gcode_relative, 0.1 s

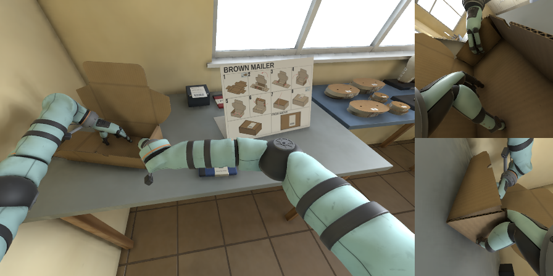R 593 172 25, 52 -8 -85, 54 80 25, 11, tips 11 33 103, 19 53 104, 4 60 104. L 653 328 13, 9 -1 -100, -12 99 -2, 54, tips 15 7 103, 14 -82 106, 5 -37 62. Base. Head -3 30. Camera 216 -7 455, 71 -4 -70, -5 -100 1

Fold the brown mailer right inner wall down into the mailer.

T1 G91 G1 X-0.2 Y-0.2 Z1.2 A0.0 B0.0 C0.0 S0.0
T2 G91 G1 X0.0 Y0.0 Z0.0 A0.0 B0.0 C0.0 S39.0
